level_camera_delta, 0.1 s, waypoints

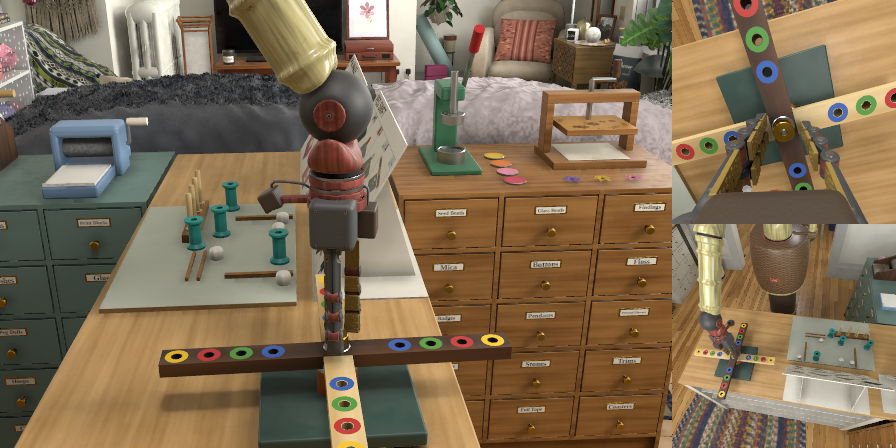R -4 459 822, 0 100 0, -16 0 -99, 45. Base. Camera 574, 0 37 93, 100 1 0

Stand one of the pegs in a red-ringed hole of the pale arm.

R500482502500499500500 B500500500
